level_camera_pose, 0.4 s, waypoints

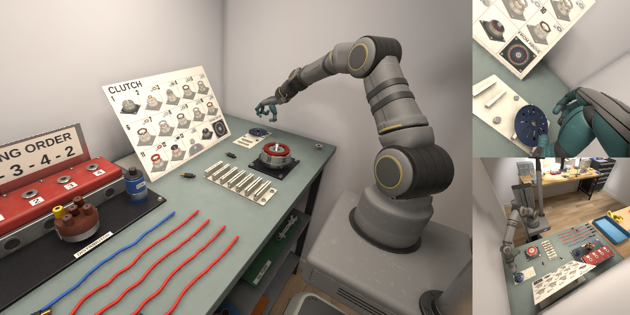R 132 375 939, -5 100 4, -74 -6 67, 24, tips 13 14 91, 13 65 91, 5 37 62. Base. Camera 452, 2 51 86, 100 -3 0
R533594485495600504426494567024t500500500i500500500m500500500 B500500500

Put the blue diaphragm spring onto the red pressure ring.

R532611486495600505427493568024t500499500m500499500
